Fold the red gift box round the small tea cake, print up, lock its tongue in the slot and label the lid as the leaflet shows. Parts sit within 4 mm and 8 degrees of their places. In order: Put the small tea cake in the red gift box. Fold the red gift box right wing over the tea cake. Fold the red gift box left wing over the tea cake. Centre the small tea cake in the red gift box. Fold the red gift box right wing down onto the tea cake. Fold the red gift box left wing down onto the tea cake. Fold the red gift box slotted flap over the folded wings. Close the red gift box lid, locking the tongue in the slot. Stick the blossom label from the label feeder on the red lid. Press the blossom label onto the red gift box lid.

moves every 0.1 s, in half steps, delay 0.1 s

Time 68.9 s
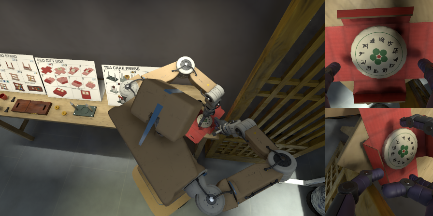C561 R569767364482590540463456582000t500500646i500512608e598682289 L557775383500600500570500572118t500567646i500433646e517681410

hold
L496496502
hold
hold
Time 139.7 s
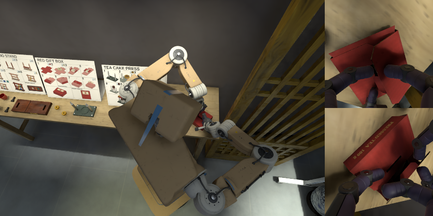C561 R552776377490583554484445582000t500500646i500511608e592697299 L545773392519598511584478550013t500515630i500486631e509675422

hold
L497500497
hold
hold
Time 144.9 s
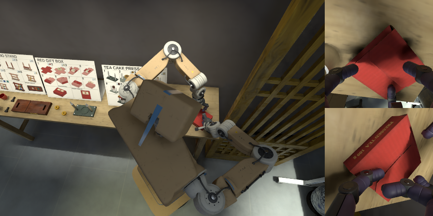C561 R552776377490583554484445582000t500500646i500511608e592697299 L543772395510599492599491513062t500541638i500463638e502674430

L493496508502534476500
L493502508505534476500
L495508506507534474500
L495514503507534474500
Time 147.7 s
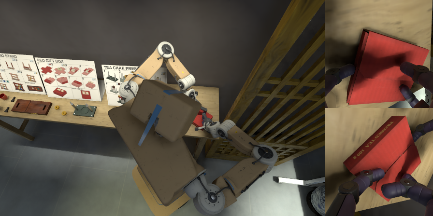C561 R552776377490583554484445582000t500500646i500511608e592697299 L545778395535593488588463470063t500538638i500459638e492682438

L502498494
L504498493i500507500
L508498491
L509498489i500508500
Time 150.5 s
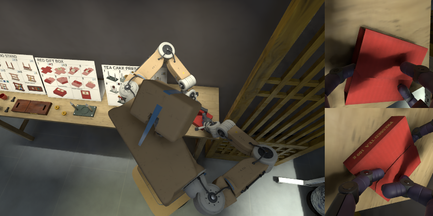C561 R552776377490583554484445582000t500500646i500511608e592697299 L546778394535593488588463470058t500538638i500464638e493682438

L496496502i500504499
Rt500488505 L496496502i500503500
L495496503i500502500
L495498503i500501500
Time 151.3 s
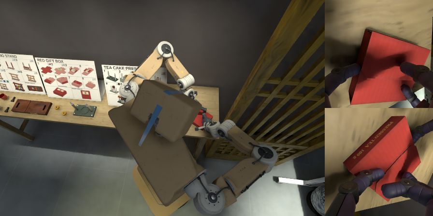C561 R552776377490583554484445582000t500500646i500511608e592697299 L544778395536593488588462470056t500538638i500466638e492681439

Li500497500
L494498500
hold
Li500499500
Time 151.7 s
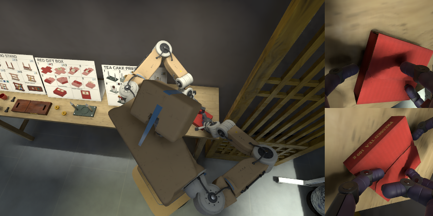C561 R552776377490583554484445582000t500500646i500511608e592697299 L543778397536593488588462470059t500538638i500463638e490681440

hold
R498506499
R498502499
R498500496
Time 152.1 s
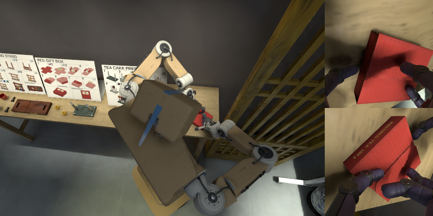C561 R552776377490583554484445582000t500500646i500511608e592697299 L543778397536593488588462470059t500538638i500462638e489681440

R498496496
R498482496 L500496497
R498470496t500491503
R500476497t500495502
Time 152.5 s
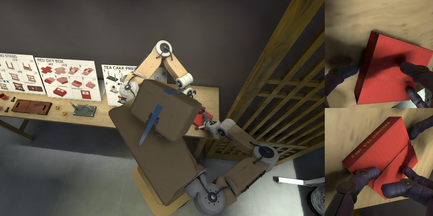C561 R552773377490584554484445582004t500490650i500511608e592696299 L543778397536593488588462470059t500538638i500462638e489681440

Rt500508497
Rt500511496
R498496499
hold
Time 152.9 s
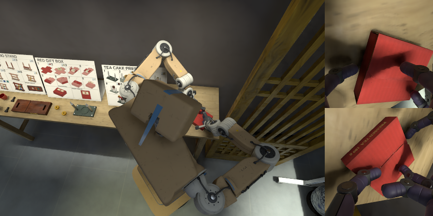C561 R552771377490584554484445582000t500497648i500511608e592694299 L543778397536593488588462470059t500538638i500462638e490681440

R498488499e501514493 L500488497e495506503
R500472497t500501499e499524483 L500472497e485508508
R498458496e494518482 L498458499e482500508
R497448497e490506487 L498448499e483490507
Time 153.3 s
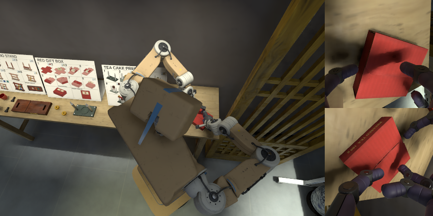C561 R552768377490584554484445582000t500500647i500511608e592696298 L543775397536593488588462470059t500538638i500462638e488682441

R500444497e491498489 L500444497e486486504
R500450497e491492492 L500450497e490484502
R498458499e490490494 L500456497e492484501
R498458499e488490495 L500456497e493486499
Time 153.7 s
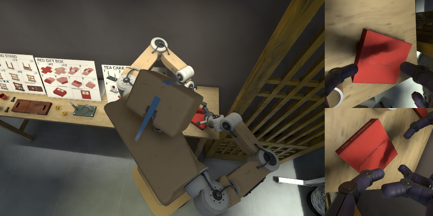C561 R552757377490584554484445582000t500500646i500511608e590696295 L543764397536593488588462470059t500538638i500462638e484679442

R498462496e487494494 L498464499e491492498
R498476496e485504493 L498478499e491502498
Re488512495 Le493510496
hold
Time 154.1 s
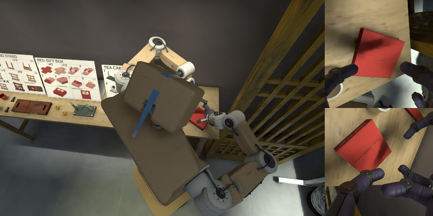C561 R552750377490584554484445582000t500500646i500511608e588695294 L543757397536593488588462470059t500538638i500462638e482677442

hold
R498496499
hold
L498496496 B500497502
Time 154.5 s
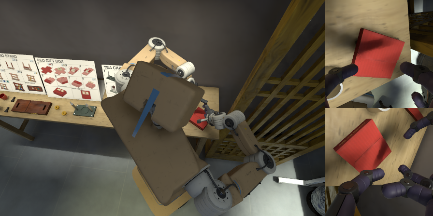C561 R552750377490584554484445582000t500500646i500511608e587696294 L543757397536593488588462470059t500538638i500462638e482678442

B501488509
B501476520
B502463530
B504453538
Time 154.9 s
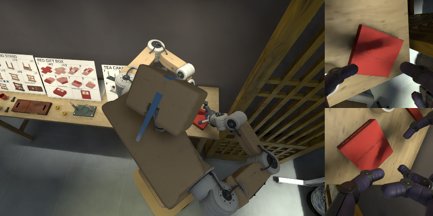C561 R554750374488584553481445581000t500500646i500511608e591696292 L544757393536593489589462474059t500538638i500462638e482678437

B505446544
B505440549
B505439550
B504443546
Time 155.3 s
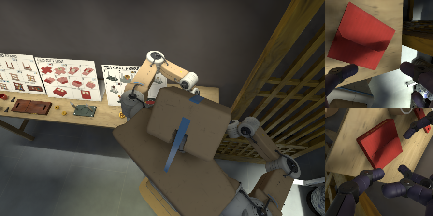C561 R560750365482584552471445578000t500500646i500511608e608696288 L548757383537593494591462485059t500538638i500462638e481678418

B503450540
B503457535
B502468526
B501482514
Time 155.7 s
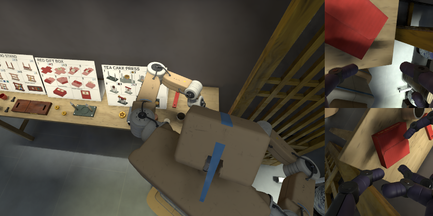C561 R568750357475583549462445574000t500500646i500511608e625696287 L554757373538593499593462496059t500538638i500462638e482678399

hold
hold
hold
hold
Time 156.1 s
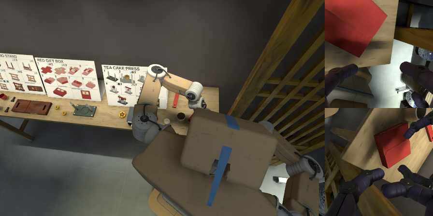C561 R569750355474584548460445573000t500500646i500511608e628696287 L555757371538593500593462499059t500538638i500462638e482678395

hold
L454496505500502506500t500496496i500505493
L405494516502504510500t500495493
L388492520502504510500i500504494
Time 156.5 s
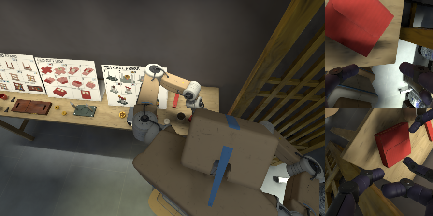C561 R570750355474584548460445573000t500500646i500511608e628696287 L548757372535594500594465498054t500536636i500466635e479677396

L388494520501504511500
L392494518500504513500i500501499
L391494517501504514500t500499500
L391494517502504513500t500499503i500506498
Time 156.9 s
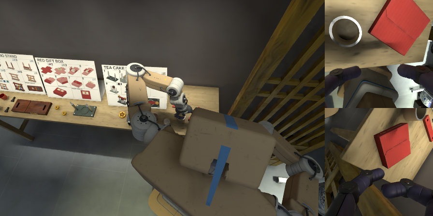C561 R569750355474584548460445573000t500500646i500511608e628696287 L523756377528596499596472494049t500533631i500468631e459674395

L389496515501504511500t500501502i500500499
L390498511500504513500t500499498i500499500
L390498505500504513500t500499497
L388498501502504513500
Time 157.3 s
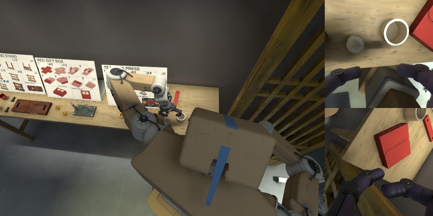C561 R569750355474584548460445573000t500500646i500511608e628696287 L498756381519598499598481491047t500533631i500469630e438670388

L389500497502504513500
L390502495500504513500
L389502494500504513500
L389502494501504511500
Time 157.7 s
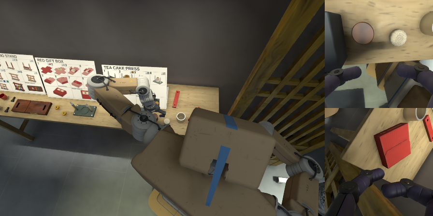C561 R569750355474584548460445573000t500500646i500511608e628696287 L473757381511599500599489488047t500532630i500469630e420666374

L393502492501504511500e452486433
L390502493501504514500e460490434
L399502495501504511500e469490439
L436500495501502508500
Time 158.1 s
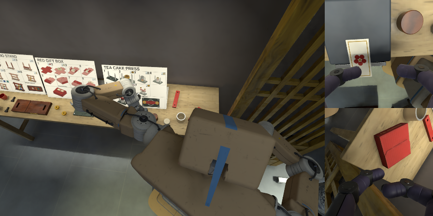C561 R569750355474584548460445573000t500500646i500511608e628696287 L449758380502600500599498485047t500532630i500469630e409662358

L480498496
hold
hold
hold
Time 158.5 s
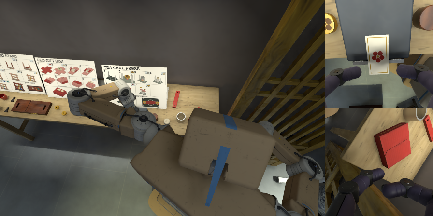C561 R569750355474584548460445573000t500500646i500511608e628696287 L444758380500600500599500485047t500532630i500469630e406661353

hold
hold
L501496496
hold
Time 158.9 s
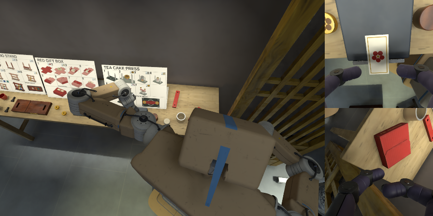C561 R569750355474584548460445573000t500500646i500511608e628696287 L443758380500600500599500485047t500532630i500469630e406661353

hold
L499514483
L496530470501498498500
L495534469
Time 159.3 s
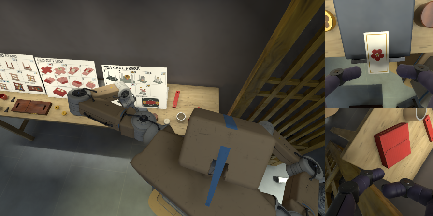C561 R569750355474584548460445573000t500500646i500511608e628696287 L443761377499600500599501485047t500532630i500469630e406661353

L495534475
L497530485
L500522494
L500512497
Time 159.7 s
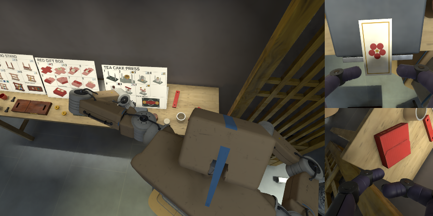C561 R569750355474584548460445573000t500500646i500511608e628696287 L442768373500600500599500485047t500532630i500469630e406662353

hold
hold
hold
Lt500490500i500510500
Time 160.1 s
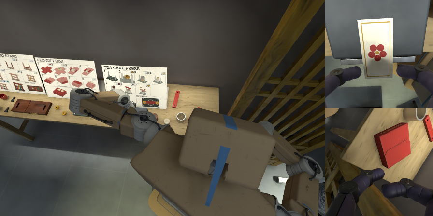C561 R569750355474584548460445573000t500500646i500511608e628696287 L442770373500600500599500486047t500532630i500469630e407662354

Lt500499500i500503499
Lt500494500i500504500
Lt500496500i500500501
Lt500496500i500500501
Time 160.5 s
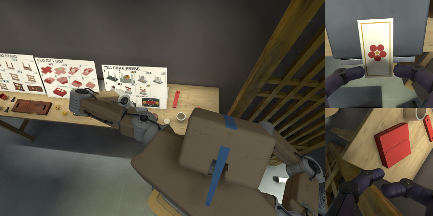C561 R569750355474584548460445573000t500500646i500511608e628696287 L442769373500600500599500485037t500526630i500473630e407662354

Lt500502500
Lt500501499i500504498
Lt500499499i500506498
hold
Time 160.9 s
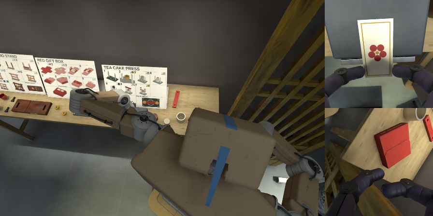C561 R569750355474584548460445573000t500500646i500511608e628696287 L442769373500600500599500485036t500526630i500474631e407662354

Lt500498499
Lt500498499i500504499
hold
hold
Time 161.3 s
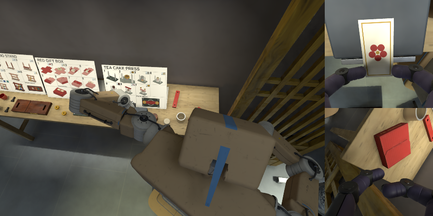C561 R569750355474584548460445573000t500500646i500511608e628696287 L442769373500600500599500486033t500525630i500475630e407662354

L503492497
L503488497
L500484497t500498499i500504499
L500482497i500504499
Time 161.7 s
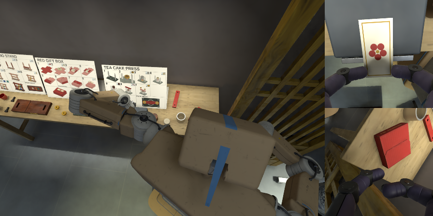C561 R569750355474584548460445573000t500500646i500511608e628696287 L443768373500600500599500485030t500524629i500478629e407662354

L500478497t500498500
L500474497t500499502i500500502e495502488
L500482497t500500501i500501501
L500492497t500501501i500499502
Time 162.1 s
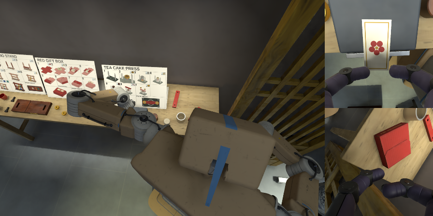C561 R569750355474584548460445573000t500500646i500511608e628696287 L443764373500600501599500485026t500522630i500480630e405661351

Lt500499500
Lt500499500
Li500499500
Lt500508500i500491499
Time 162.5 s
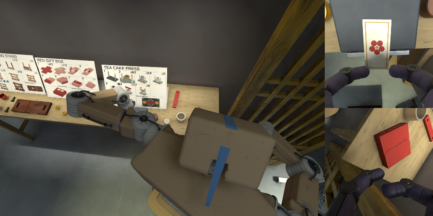C561 R569750355474584548460445573000t500500646i500511608e628696287 L442763373500600500599500485026t500522630i500480631e405661350

L500498497500502500500t500511502i500489500
L500500497t500509501i500491500
L498502499500504500500
L498502499
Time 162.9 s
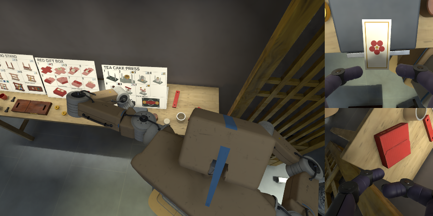C561 R569750355474584548460445573000t500500646i500511608e628696287 L442764373500600500599500484046t500532631i500470631e405661350

L500502497500504500500t500500499
L500502497
L500502497500504500500
L498502496
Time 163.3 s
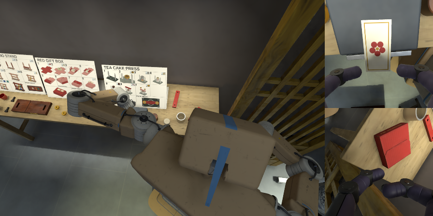C561 R569750355474584548460445573000t500500646i500511608e628696287 L442765373500600500598500482047t500532630i500469631e405661351

L497508497
L498512499
L501514498
L500512497
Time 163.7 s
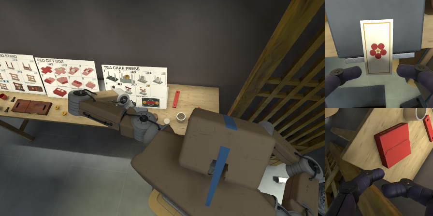C561 R569750355474584548460445573000t500500646i500511608e628696287 L442767374500600500598500481047t500532630i500469631e406662352

L500506497
hold
hold
Lt500499500i500502500
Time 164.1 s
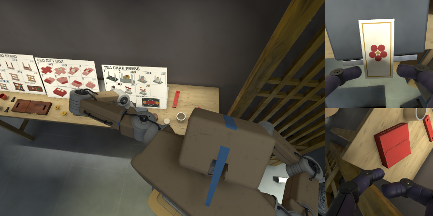C561 R569750355474584548460445573000t500500646i500511608e628696287 L442769373500600500598500481047t500532630i500469631e407662354

Lt500493500i500507500
Lt500499500i500504499
Lt500496500i500505500
Lt500495500i500505500
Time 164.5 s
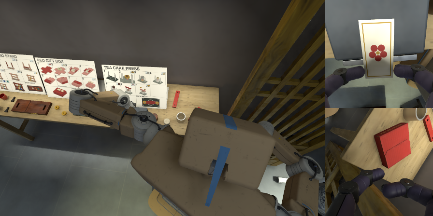C561 R569750355474584548460445573000t500500646i500511608e628696287 L442769373500600500598500481039t500529630i500473630e406662353

Lt500495500
Lt500496500i500504500
Lt500500499i500503499
Lt500499498i500505497
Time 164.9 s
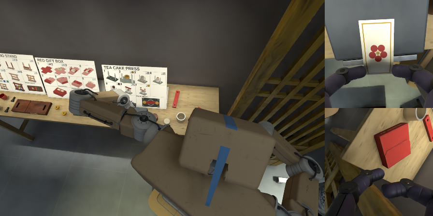C561 R569750355474584548460445573000t500500646i500511608e628696287 L442769373500600500598500481034t500525631i500475631e406662353

hold
Lt500497498i500506498
Lt500496499i500505499
hold
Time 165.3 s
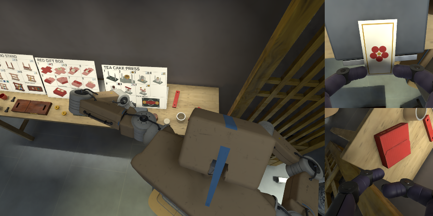C561 R569750355474584548460445573000t500500646i500511608e628696287 L442769373500600500598500481034t500527630i500477630e406662353

hold
L500494497
L501490498
L501488498
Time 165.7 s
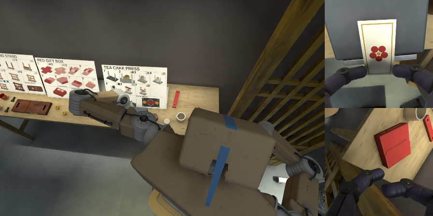C561 R569750355474584548460445573000t500500646i500511608e628696287 L442769373500600500598500481033t500526630i500476631e406662353

L500490497
L500492497
hold
hold
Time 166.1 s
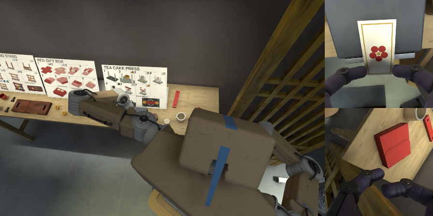C561 R569750355474584548460445573000t500500646i500511608e628696287 L442767374500600500598500481033t500526630i500476631e406662353

L508486497500498500500
L521474500500494500500
L553480506500484500500
L582494512500476500500
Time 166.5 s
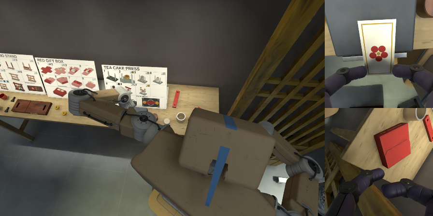C561 R569750355474584548460445573000t500500646i500511608e628696287 L445764374500600500599500484033t500526630i500476631e406662353

L595500516500472500500
L598500515500472500500
L596498514500470500500
L595496513500470500500
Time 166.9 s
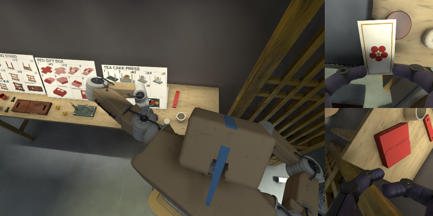C561 R569750356474584548460445573000t500500646i500511608e628696287 L464765378500600500600500503033t500526630i500476631e418667372

L597498513500470500500
L598498515502470501500e603512568
L596498514502470501500e605508556
L596498514500470500500e598508542
